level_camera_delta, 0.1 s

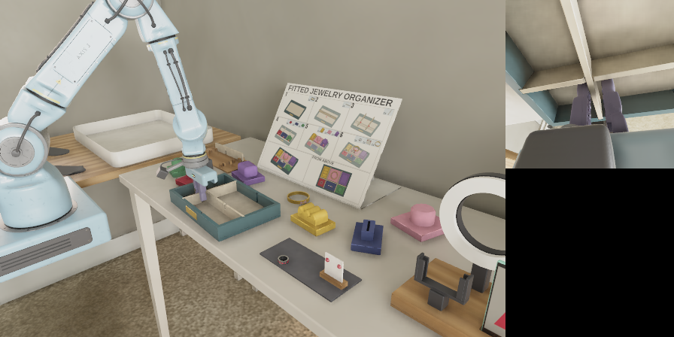R -168 448 939, 2 100 1, 58 -1 -82, 13. Camera 481, -2 37 93, 100 5 0

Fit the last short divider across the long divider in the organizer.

R499499501500500500507
